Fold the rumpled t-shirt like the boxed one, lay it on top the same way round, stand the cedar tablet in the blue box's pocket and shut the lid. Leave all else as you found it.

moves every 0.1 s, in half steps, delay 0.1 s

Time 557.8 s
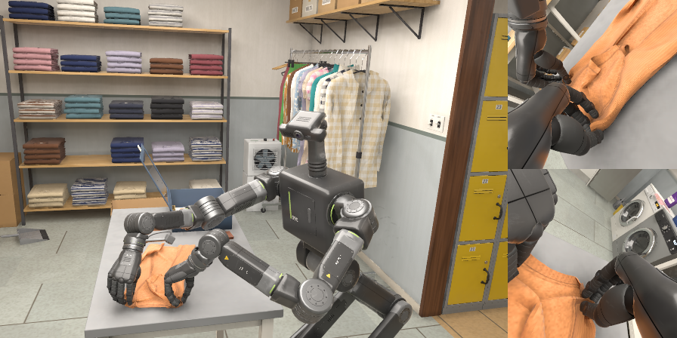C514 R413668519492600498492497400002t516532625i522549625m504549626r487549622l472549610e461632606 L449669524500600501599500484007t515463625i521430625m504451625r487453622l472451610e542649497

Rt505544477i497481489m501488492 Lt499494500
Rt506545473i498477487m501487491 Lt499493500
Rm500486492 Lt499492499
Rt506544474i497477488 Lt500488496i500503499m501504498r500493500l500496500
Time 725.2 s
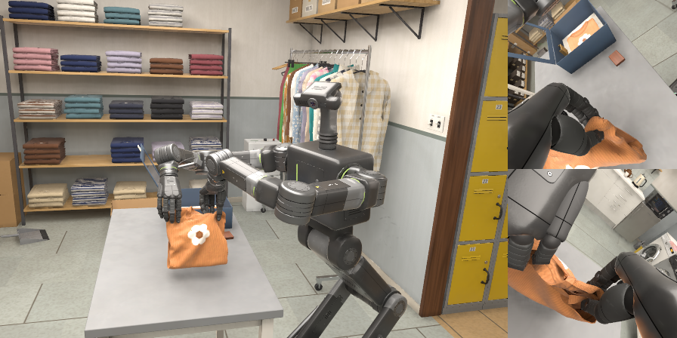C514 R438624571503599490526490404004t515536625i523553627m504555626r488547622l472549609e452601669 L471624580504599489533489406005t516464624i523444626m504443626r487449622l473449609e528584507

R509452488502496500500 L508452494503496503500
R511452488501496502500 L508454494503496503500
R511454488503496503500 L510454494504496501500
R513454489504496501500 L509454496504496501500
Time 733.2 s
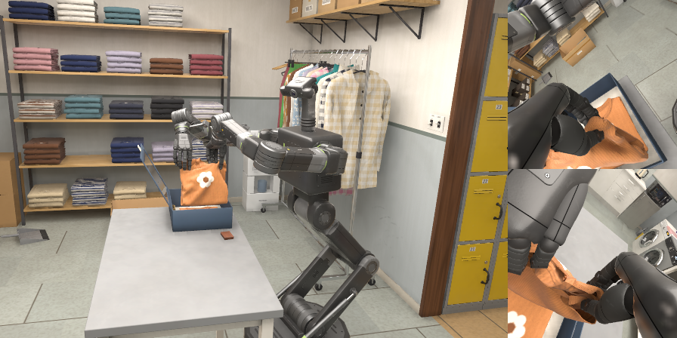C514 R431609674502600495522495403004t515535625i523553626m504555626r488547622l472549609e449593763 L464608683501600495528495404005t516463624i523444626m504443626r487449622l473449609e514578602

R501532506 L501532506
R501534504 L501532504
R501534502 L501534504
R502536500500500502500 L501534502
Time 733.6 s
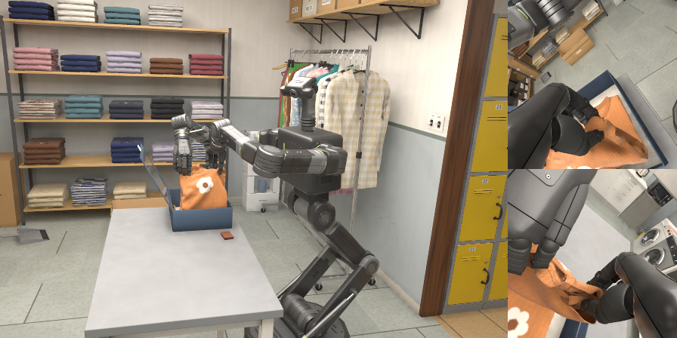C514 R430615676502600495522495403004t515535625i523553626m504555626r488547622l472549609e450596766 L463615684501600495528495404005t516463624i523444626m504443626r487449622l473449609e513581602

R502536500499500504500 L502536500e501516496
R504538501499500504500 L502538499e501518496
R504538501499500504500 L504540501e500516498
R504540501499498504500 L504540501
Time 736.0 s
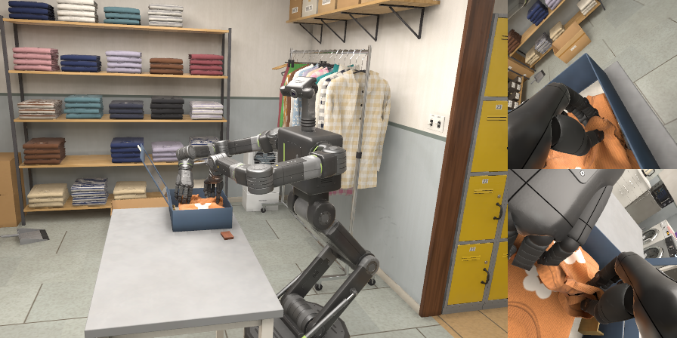C514 R427653691489599492525495403004t516535625i523553626m504555626r488547622l472549609e459613785 L460653699501600495528495404005t516463624i523444626m504443626r487449622l473449609e507600613

hold
hold
hold
L504498501
R501500502 L503502503
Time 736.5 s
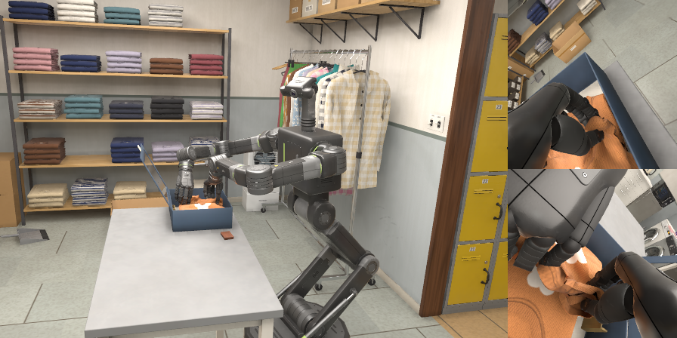C514 R427654692488599492525495403004t516535625i523553626m504555626r488547622l472549609e459613786 L460654700501600495528495404005t516463624i523444626m504443626r487449622l473449609e506601614

R501504506500498502500 L503506505
R500508508 L501508506500498500500
R501508506 L501508506
R501508506 L502508507
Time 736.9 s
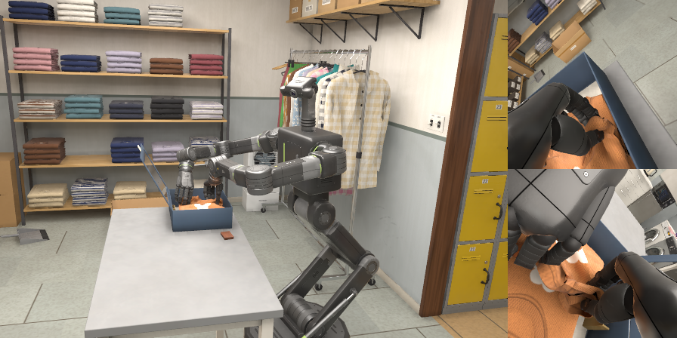C514 R426655693487599492526495404004t516535625i523553626m504555626r488547622l472549609e460613787 L459655701501600495529495404005t516463624i523444626m504443626r487449622l473449609e506602614

R501508506 L503510505
R501508506 L503510505
R501508506 L501510504
R501508504 L501508504
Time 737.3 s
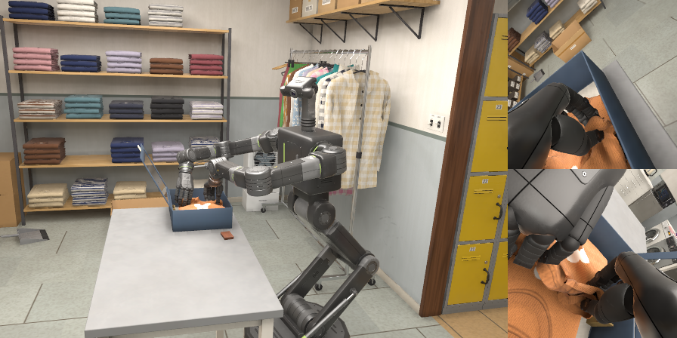C514 R426657694487599492526495404004t516535625i523553626m504555626r488547622l472549609e461614787 L460657703501600495529495404005t516463624i523444626m504443626r487449622l473449609e505603616

R501510504 L501510504
R501510504 L503510505
R501510504 L503510505
R501510504t503533485 L503510505
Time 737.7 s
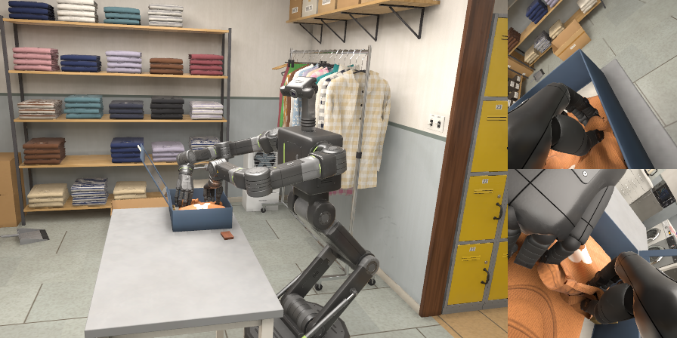C514 R426659695487599492526495404004t516535625i523553626m504555626r488547622l472549609e461615788 L459659703501600495529495404005t516463624i523444626m504443626r487449622l473449609e505604617

R501510504 L501512504
R501512504500500500500 L501514502
R502498499 L502496499
R502494499
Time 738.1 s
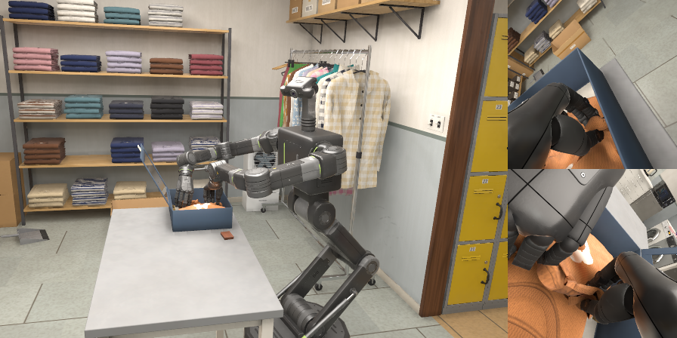C514 R426661696487599491526495404004t515535625i523553626m504555626r488547622l472549609e462615789 L459661704501600495529495404005t516463624i523444626m504443626r487449622l473449609e505605618

hold
hold
hold
hold
hold
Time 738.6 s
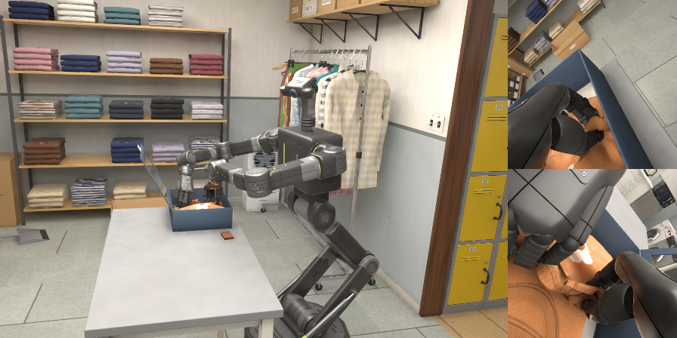C514 R426660696488599492526495404004t516535625i523553626m504555626r488547622l472549609e462615788 L459660704501600495529495404005t516463624i523444626m504443626r487449622l473449609e505605617

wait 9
R501500502t503531487i496483493m501491496r500501500l500501500 L502500500502500500500t502473489i497516494m500509496r501501500l499499500
R501500506502500500500t501515494i498497498m500502499r499510501l497510502 L501500504t500489495i498503498m500499498r500491501l497490502
R500498508t500492499i500517501m500516500r499521502l498522502 L501500506504500501500t499510500i499487500m500486499r499478501l498477501
R500498508503500503500t501480499i503523499m500521499r500531501l501527500 L500498508504500501500t499521500i500482499m501484499r500475500l500475500
R501498506t501476500i501522498m501520499r501521499l502518499 L501498506504500501500t499524500i500479499m500482499r501484499l502484499
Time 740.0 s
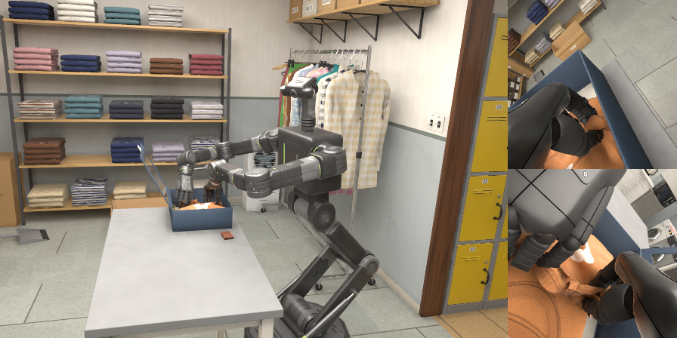C514 R426660697487599492526496403008t515536624i520558627m503560626r487557623l470559611e462615789 L459660705501600496529496404010t516464624i521440626m504438626r487440623l470439611e505606618

R501498506504500501500t500484500i501518497m501511500r501511498 L501498506t500520499i500488499r501491498l501491499
R501496506504500501500t500495500i501511497m500504500l501505499 L501498506504500501500t500514499i500495500m500495500l501495499
R501498506504500501500i500507498 L501498506
R501498504t500501500i500499501 L501498506504500501500i500501500
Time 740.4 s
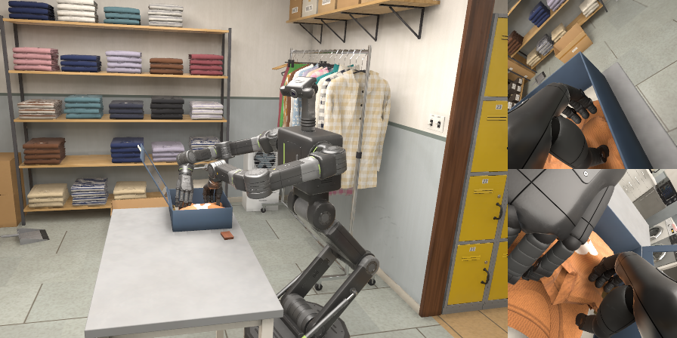C514 R425660698487599494526498403051t515514624i521582624m504579625r488578622l472578610e462615789 L458660707501600498529498404053t515488623i521421625m504421625r487422622l472421610e505607618

R501498506504500501500i500495502 L502498507t500501501m500501500
R501498506i500494502 L502498507504500501500t500499501
R501498506504500501500 L501498506t500497501
R502498507i500497500 L501498506504500501500t501496500
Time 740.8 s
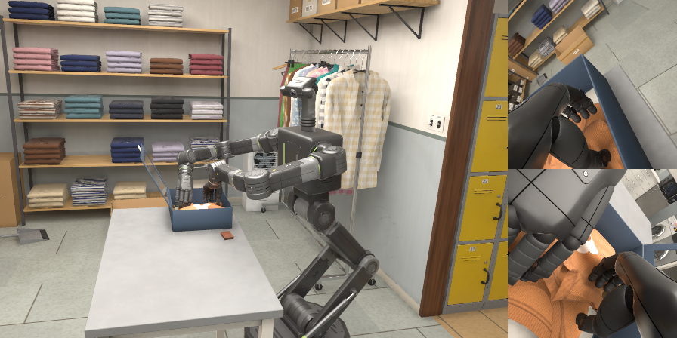C514 R425660700486599496526500403049t515515624i521580625m504579625r488579622l473581609e462614790 L458660708500600500529500404055t515492624i521422625m504422625r487421621l472419609e505607619

R501498506504500501500 L501498506t501495500
R500498508i499498500 L500498508503500503500t500495500
R501498506504500501500 L500498508t500495500
hold
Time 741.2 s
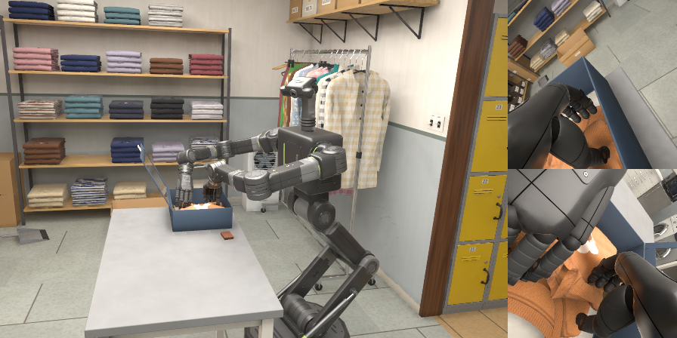C514 R424660701486599498526502403048t515515624i521578625m504579625r488579622l473581609e462614790 L458660709500600502529502404051t515488624i521422625m504422625r487421621l472419609e505608619

L502498500502500500500t500496500
hold
hold
Ri501499500
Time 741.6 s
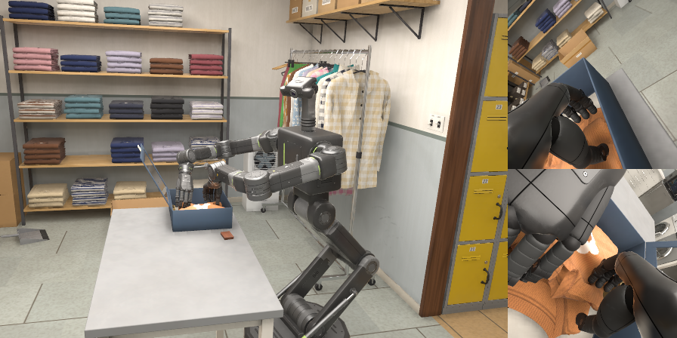C514 R424660702486599499526503403048t515515624i520578625m504579625r488579622l473581609e462613790 L458660710499600503529503404048t515484624i521422625m504422625r487421621l472419609e505609619

hold
R502498500 Lt500499501
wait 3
R503496497508500502500t500502500i500497500m500498500r500498500l500498500 L503496497508500502500t500495499i500502500m500502500r500502500l500502500
R503496495514502503500t500505500i500495500m500495500r500495500l500496500 L506496493514500503500t500493499i500505500m500505500r500505500l500505500
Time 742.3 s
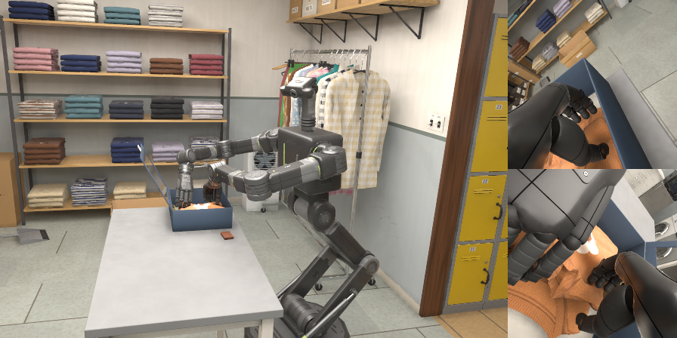C514 R424660702486599499526503403048t515515624i521578625m504579625r488579622l473581609e462613790 L458660710499600503529503404047t515484625i521422625m504422625r487421621l472419609e505609619

R504496491518504502500i500495500r500495500l500496500 L507496489519500505500
R504496491518504502500t500504500i500494500m500495500r500495500l500496500 L507496489519500505500i500504500m500505500r500505500l500505500
R504496491520504503500t500504500i500495500m500495500r500496500l500495500 L505496489521500505500i500504500m500504500r500504500l500504500
R504498491519502505500t500504500 L504498491519500505500t500495499i500502500m500501500r500505500l500505500
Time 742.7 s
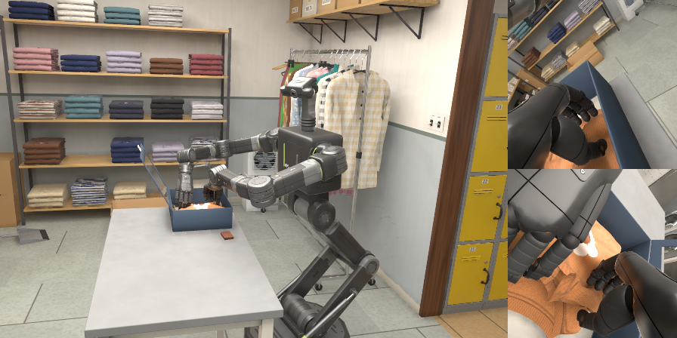C514 R425660701484598511524514404038t515520624i521573626m504573625r488573622l473576609e460612787 L458660709496599515529516406035t515478624i521427625m504428625r487427621l472425609e508613615

R504498491519504505500t500504499i500496499m500499500r500495500l500494500 L505500489519500505500t501484496i500508499m500503499r500505500l500504500
R506500491518504502500t501515497i499490498m500496499r500494500l500494500 L504498491519500505500t502474492i499513497m500506498l500504500
R503498495512502501500t502524493i499486496m500494498l500495500 L504500493t502476492i499513497m500507498r500503500
R503500497506500501500m500494498r500496500l500497500 L503498497506500501500t501490497i500506498m500505499r500504500l501504500
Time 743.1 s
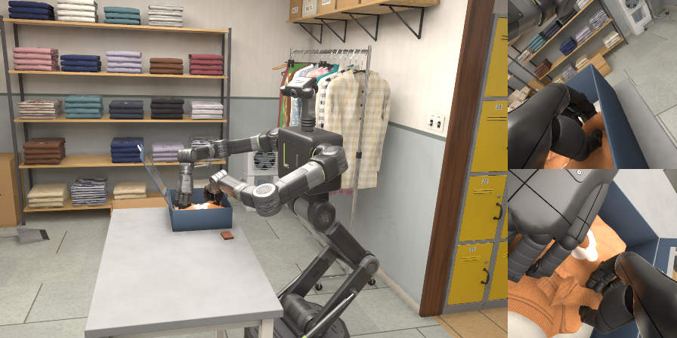C514 R425660700483596523521526406021t516530623i521565624m504568625r488567622l472568609e457611781 L459660707493596528528529408008t516459619i521438623m504433624r487432621l472430609e513619610

Rt500507498i500494499m500496499r500496500l500496500 Lt500502502i500501500m500503500r500505500l501504500
Rt499496502i500499501m500498501r500496500l500496500 Lt499506503i500500501m500501501l500504500
Rt499493503i500501501m500500501r500497500l500496500 Lt499507503i500499501r500503500l500503500
R502496499t499493503i500501501m500500501r500497500l500497500 Lt499506503r500502500l500503500
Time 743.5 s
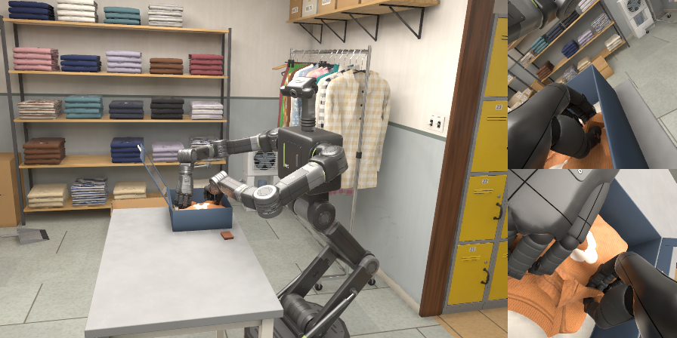C514 R425660700482595524521528406006t516540620i520559623m504563624r488562622l472564609e456611780 L459660708493596529528530409008t516460621i520438624m504435624r487437621l472435609e514620610

Rt499495502r500497500l500497500 Lt500505502i500499501r500502500
Rt500496502i501501501 Lt500504501
Rt500497501r500498500 Lt500503501m500501501r500502500l500501500
Rt500497501m500499501l500499500 Ll500501500
Rr500499500l500499500 Lt500502501
Rr500499500 Lm500501500r500501500l500502500
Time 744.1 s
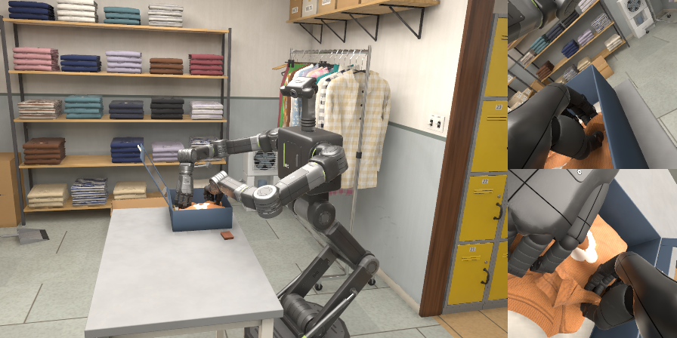C514 R425660700482595524521527406015t515532624i521560624m504563625r488558622l472560609e456611780 L459660707493596529528530409015t515466624i521437625m504436625r487441621l473438609e514620610

Rr500499500l500499500 Lr500501500
R502500499 L502500500
Lr500501500
R502500500 L502502500
R502500500i500501501
L502502499
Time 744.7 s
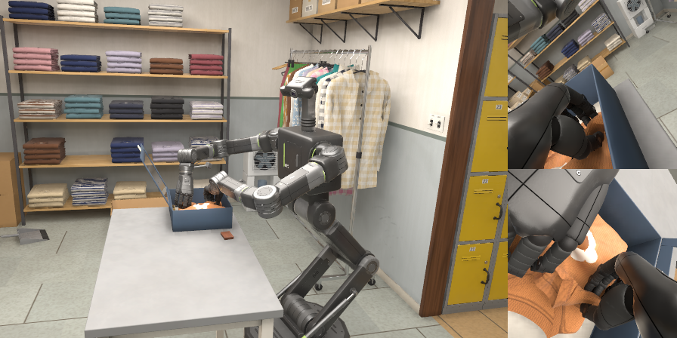C514 R425660699482595524521527406015t515531624i521560624m504563625r488557622l472559609e456611780 L458660708493596529528529409015t515467624i521437625m504437625r487442622l472440609e514621610

Rr500499500
Rm500499500l500499500
Ri500501500 L502500500
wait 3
R501500502i500501501 L501500502
R501500506 L501500506
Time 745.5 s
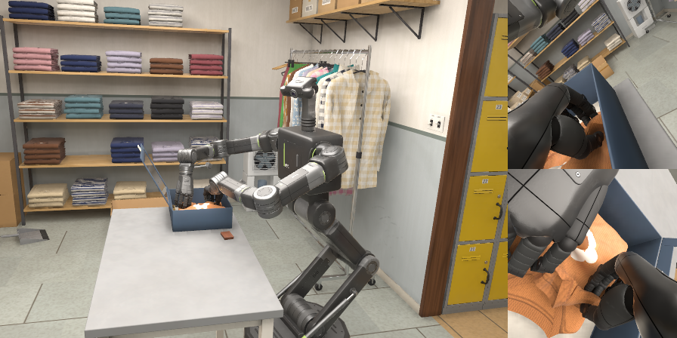C514 R425660700482595524521527406014t515531624i521559625m504562625r488556622l472558609e456611780 L458660708493596529528529409015t515466624i521437625m504437625r487442622l472440609e514621610

R500498510 L500500508
R499498512t500501500 L501498511
R499500512i500499500m500499500r500499500 L501500513
R499500512l501499500 L499500514
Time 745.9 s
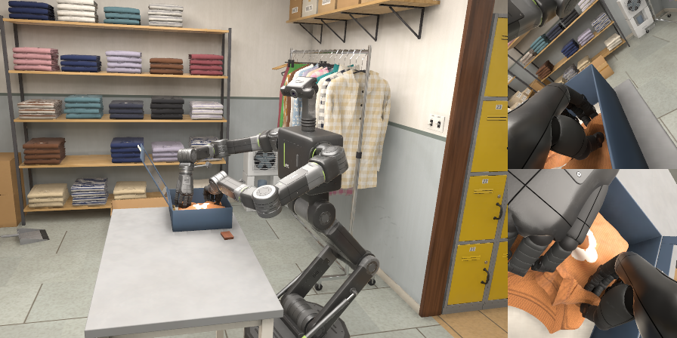C514 R425660701482595524521527406015t515531624i521560626m504562625r488556622l472558609e457611781 L458660709493596528528529409016t515468624i521437625m504437625r487442622l472440609e514621611

R499500512 L499500514
R499500514 L499500514
R499500514 L499500514
R499498514 L499500514
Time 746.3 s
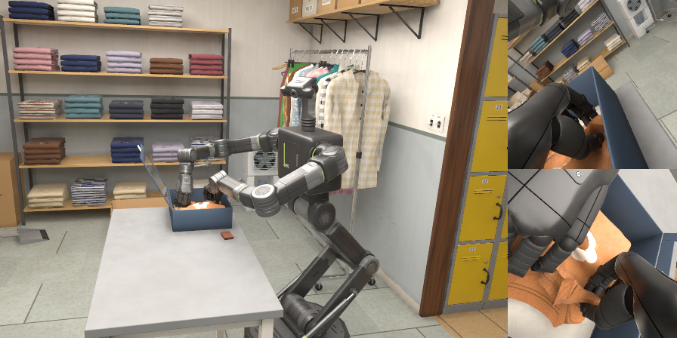C514 R424660704482595524521527406013t515532624i521559625m504561625r488555622l473557609e458611783 L457660711493596528528529409016t515468624i521437625m504437625r487442622l472440609e512621613

R499498512m500499500 L501500513
R499500512 L501500513
R500500510t500501500 L501500511
R500498508i500499500r500499500l500499500 L500500510
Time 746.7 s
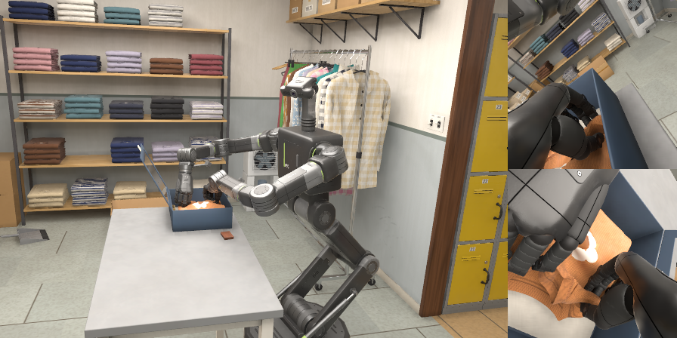C514 R424660706482595524521527406013t515532624i521559625m504560625r488555622l473557609e458610785 L457660714493596528528529409016t515468624i521437625m504437625r487442622l472440609e511621615

hold
L501500504
R500500500
Rm500499500
hold
Rt500501500i500499500
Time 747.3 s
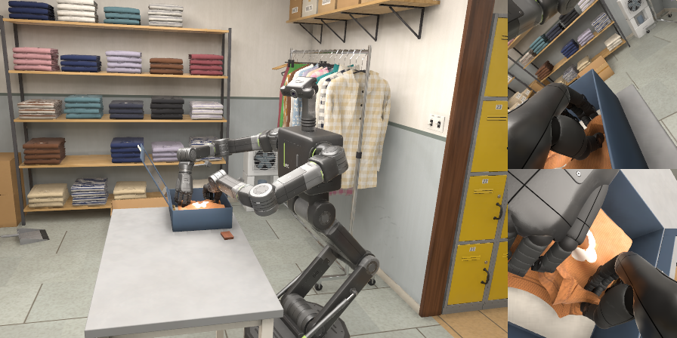C514 R423660707482595524521527406011t515533624i521558625m504560625r488554622l473556609e459610786 L457660715493596528528529409016t515468624i521437625m504437625r487442622l472440609e511621616

hold
Rr500499500l500499500
R502498500
Ri500499500m500499500
hold
Rt500501500
Rr500499500
hold
Rm500499500l500499500
Ri500499500
hold
Rt500501500
hold
Rr500499500
Ri500499500m500499500l500499500
hold
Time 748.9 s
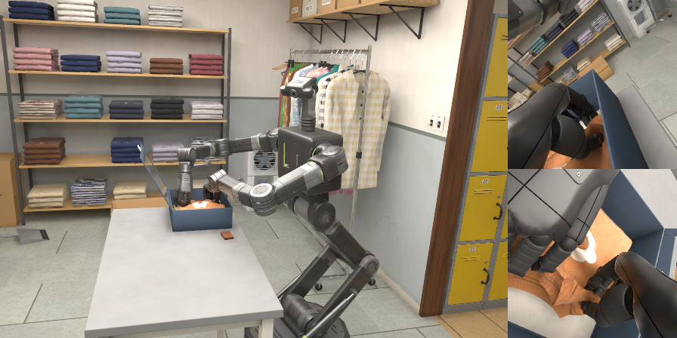C514 R423660707482595524521527406008t516535624i521557626m504558625r488552622l473554609e459610786 L457660715493596528528529409016t515468624i521437625m504437625r487442622l472440609e511621616

Ri500500499m500500499r500501500l500501500 Lt500501500i500499500r500499500l500499500
R501498502t499494500i500507500m500507500r499510501l499509501 L503498503t500506500i501495500m500495500r500493501l499493501
R501496506t499486500i500516500m500515500r499521501l499518501 L502496507t500513500i501489500m500489500r500486500l500486501
R500496508t500483500i500519500m500516500r500524500l500521500 L500496508t500515501i500488500m500487500r500482500l500486500
R501494506t500487500i500518500m500514500r501516499l500513500 L501496506t501514501i500491500l501490499
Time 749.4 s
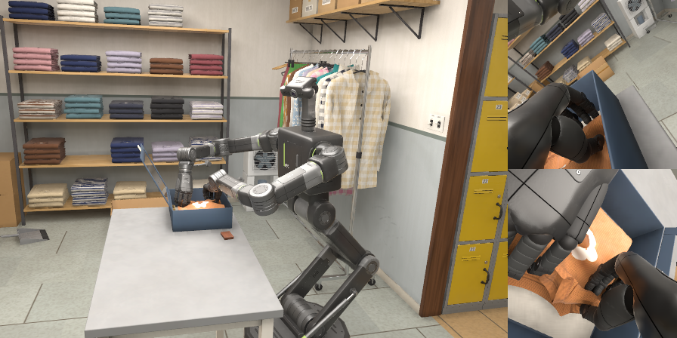C514 R423660708482595524521528406025t515526624i521565625m504567625r487566623l471566610e459610786 L457660716493596529528529409029t515473624i521429625m504429625r487432622l472430610e511621616

R501496504i500515500m500510500l501510499 L501496504t501513501l500493499
R501496502i500512500m500508500 L501496502t501512500
R501496502i500509500r500501500 L501496504t501511500
R501496504 L501496504
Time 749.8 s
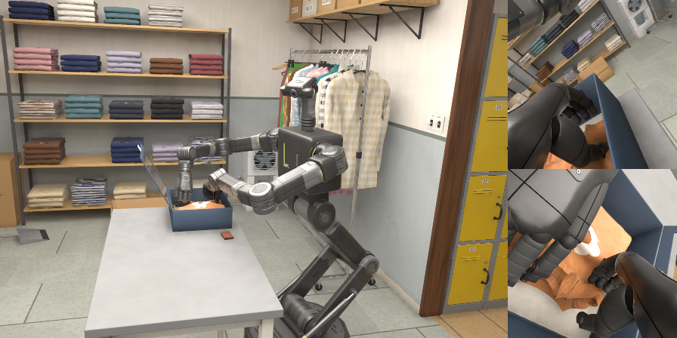C514 R423659709482595524521527406047t515516624i521578625m504580625r488577622l472579609e459610787 L456659717493596529528529409045t515483624i521423625m504423625r487422622l472421609e510620618

R501496504m500501501 L501496504
R501496504i501504501m500499501 L501496504
Ri501502501m500496500
R502496500i500500501 Lt500503501
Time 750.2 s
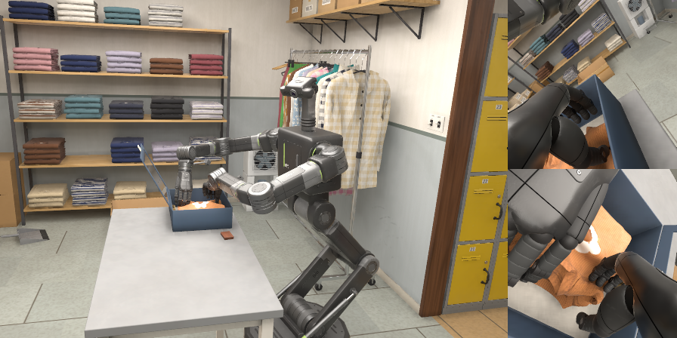C514 R422659710482595524521527406050t515516624i521582625m504581626r488578622l472580609e459609788 L456659718493596529528529409049t515487624i521423625m504423625r487422622l472421609e509620618

R502492499m500497500 L502492499t500502501
R502486499i500499500 L503486497t500501501
R503482497i500498500 L503482497t500501500
R505478497i500497500 L503478497t500499500
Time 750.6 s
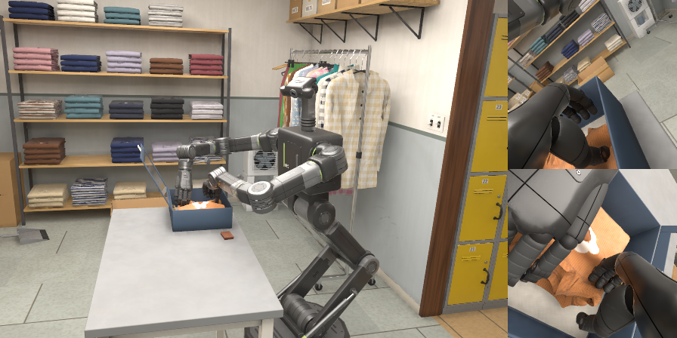C514 R422658710482595524521527406048t515516624i521581626m504578625r488578622l472580609e459609788 L456658718493596528528529409050t515488625i521423625m504423625r487422622l472421609e509620618

R505474497i500497500 L504474499t500497500
R503472497 L505472497t500496500
R503470497 L503472497
R503472497 L503472497
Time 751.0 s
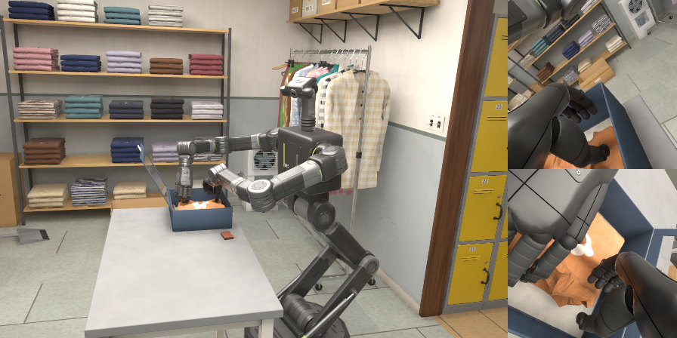C514 R423653710482595524521527406046t515516624i521578626m504577626r488578622l472580609e459608788 L456653718493596529528529409047t515485625i521423625m504423625r487422622l472421609e509618617

R503476497 L503474497e495480497
R503482497 L502480499
R502488499
L502496499
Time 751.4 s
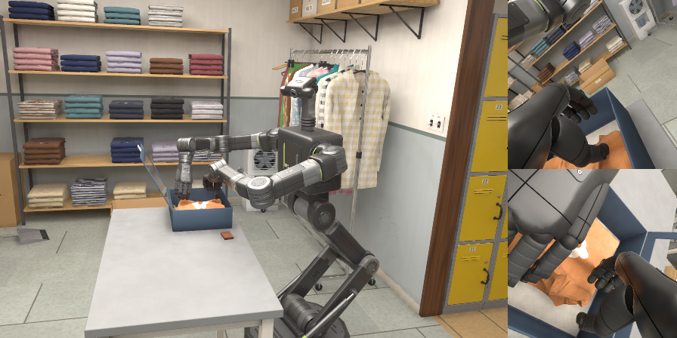C514 R423649709482595524521527406046t515516624i521578626m504577626r488578622l472580609e458606787 L456649717493596529528529409047t515484625i521423625m504423625r487422622l472421609e508614617

hold
hold
R502486499 L503478495498500500500
R502476499 L504456491
R502466499 L503440486496498499500
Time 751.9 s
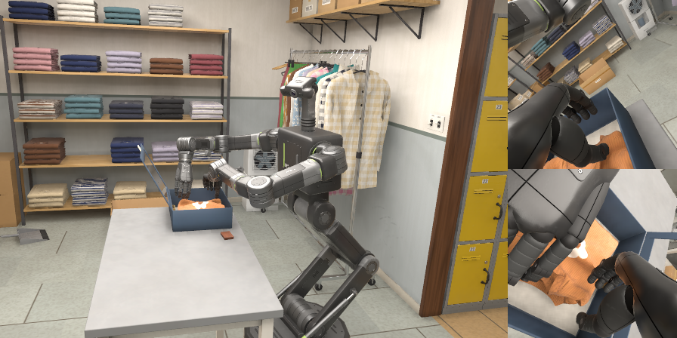C514 R423648709482595524521527406046t515516624i521578626m504577626r488578622l472580609e458606787 L456647717493596528528529408047t515484625i521423625m504423625r487422622l472421609e508614616

R502466500 L506442483496498499500
R502462500 L508442477496498499500
R501462502 L507444471496498499500
R501462502 L508450467497494497500
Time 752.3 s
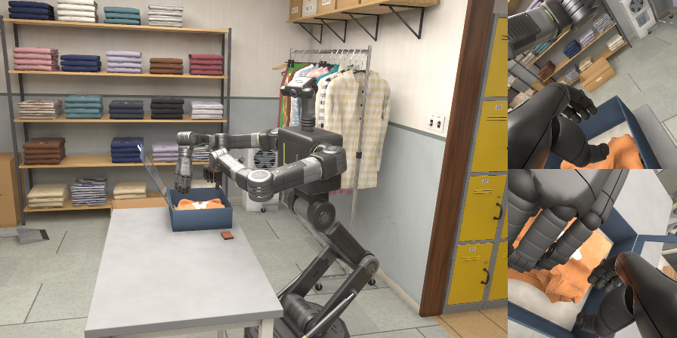C514 R422641710482595524521527406046t515516624i521578626m504577626r488578622l472580609e458604787 L457636713494596526529526408047t515484625i521423625m504423625r487422622l472421609e507607614

R501460504500502500500 L508458461497490497500
R501460504 L512462451497486495500e518464461
R501460506 L513464439497484495500
R498458508497504495500 L515464430497482495500
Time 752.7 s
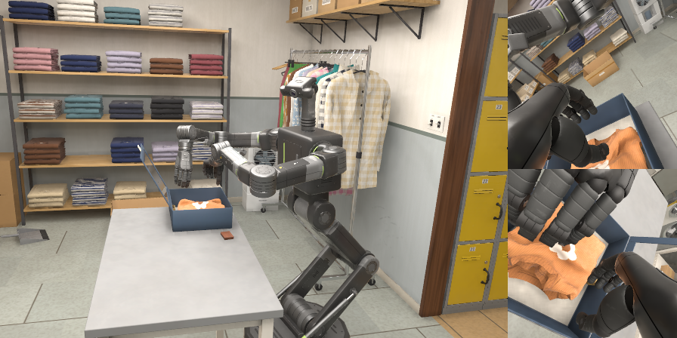C514 R422634711482595524520527406046t515516624i521578626m504577626r488578622l472580609e457601787 L458628705494597523536524410047t515484625i521423625m504423625r487422622l472421609e509601608

R497458512494506492500 L517470424497482495500
R496460517492510490500e503484511 L518474420497482495500
R497460522492510490500e504480516 L518480420497482495500
R496460526493510488500e506486516 L519488424498480493500
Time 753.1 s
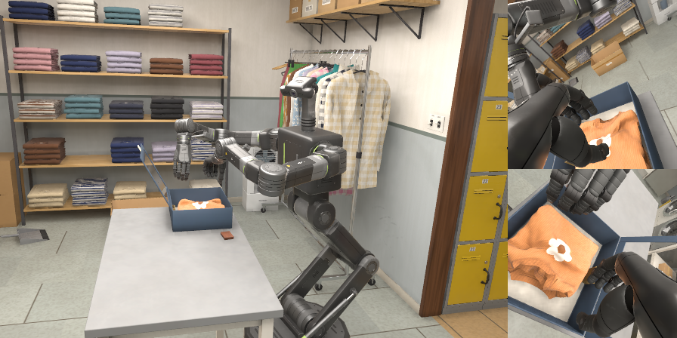C514 R421627713488597521517523404046t515516624i521578626m504577626r488578622l472580609e457599788 L461623690494598521548521415047t515484625i521423625m504423625r487422622l472421609e517596598

R495464528493508488500 L519496424497480489500
R493468529492510490500 L518498426497478487500
R493472529492510492500 L516498428498478485500
R495476530489510495500 L517500430497478487500e544484465
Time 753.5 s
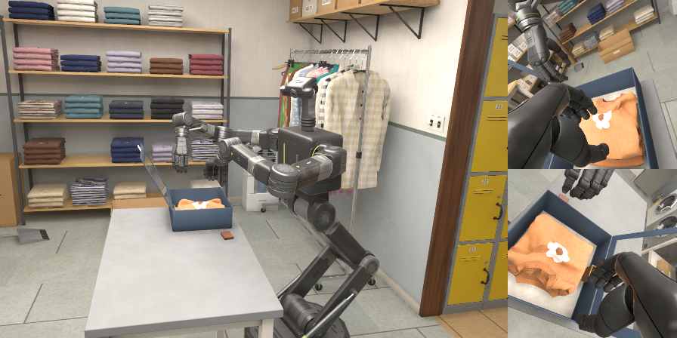C514 R420621718497599516513516402046t515516624i521578626m504577626r488578622l472580609e458596791 L464622676498598518561516422047t515484625i521423625m504423625r487422622l472421609e525594589

R494478532488508497500 L517500432497478487500
R496482532488508499500 L518502434497480487500
R494482532490508500500 L518504436497480487500
R494484532490506500500 L517504440497482489500
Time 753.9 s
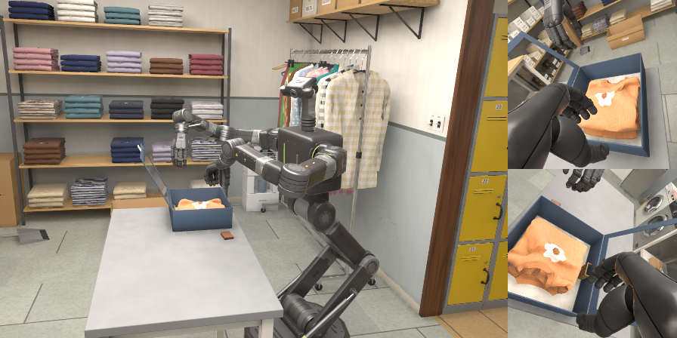C514 R419617724499600508507508401046t515516624i521578626m504577626r488578622l472580609e461596796 L467623663505598517572508431047t515484625i521423625m504423625r487422622l472421609e534592582

R494486532490506500500 L516506442497482489500
R495488530490506500500 L515506446499484489500
R495492528492506500500 L514506452498484491500
R500494518 L510504469499490494500
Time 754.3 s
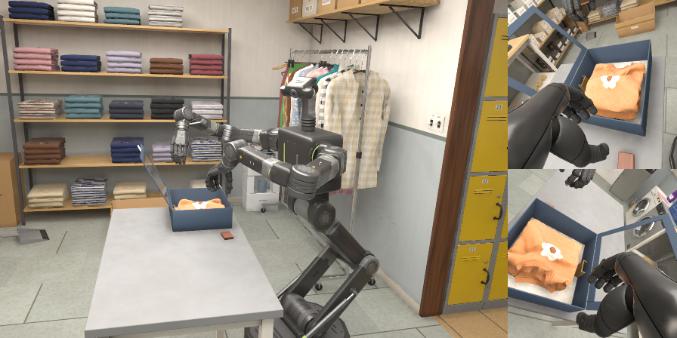C514 R417615730500600501503501400046t515516624i521578626m504577626r488578622l472580609e465596801 L470624652510598516580502440047t515484625i521423625m504423625r487422622l472421609e541592578

hold
hold
hold
hold
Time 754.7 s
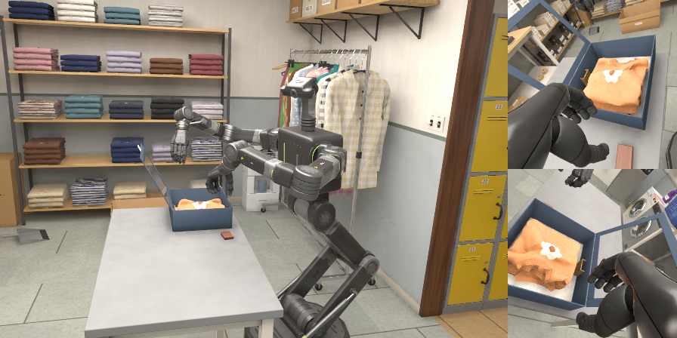C514 R417615732500600500502500400046t515516624i521578626m504577626r488578622l472580609e466596802 L471625650511598517582500443047t515484625i521423625m504423625r487422622l472421609e543592577

hold
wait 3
R506500483500498500500t500494500i500505500m500506500r500506500l500505500 L498498516498506501500t500505499i500494500m500494500r500495500l500494500
R510504469500496500500t500489500i500511500m500511500r500511500l501509500 L494498533497512503500t500511499i500489500m500489500r500489500l501491500
R512510458500494500500t500489500i500511500m500511500r500511500 L490498549497518505500t500511500i500489500m500489500r500489500l501492500
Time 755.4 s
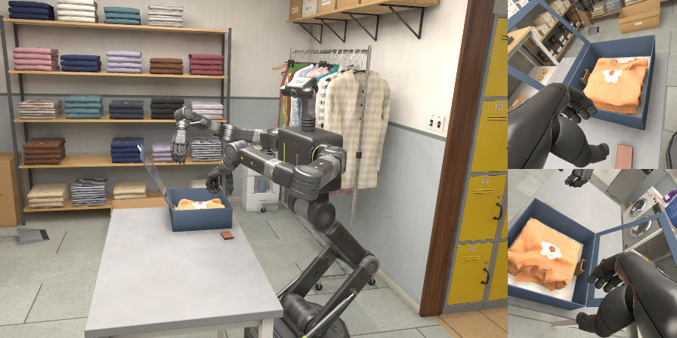C514 R417615731500600500502500400048t515515624i521579626m504578626r488579622l472581609e466596802 L470625650511598516582500442049t515485625i521422625m504421625r487421622l472419609e542592577

R512512458500492500500 L489500553496520507500e457494524
R513514454500492500500l500503499 L490500555494522507500t500503500l500497499
R513514454500492500500l499503499 L490500557494522507500l500497499
R513518454500490500500e487504478 L489500559494524507500
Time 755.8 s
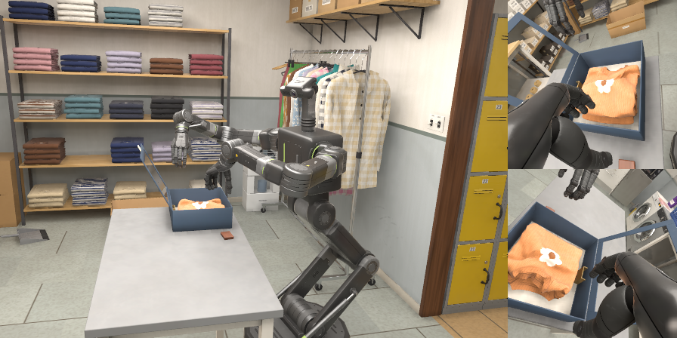C514 R419617723500600500507500400070t515505624i521589626m504589626r488590622l473589609e463598798 L468625660510599512573501432070t515496625i521411625m504411625r487410622l473411609e534591582

R513520454498490500500 L489504559494524507500
R516522452498490500500 L489504559494526507500
R516526452500490500500 L489506561494526507500
R515528454500492502500 L489506561494526507500
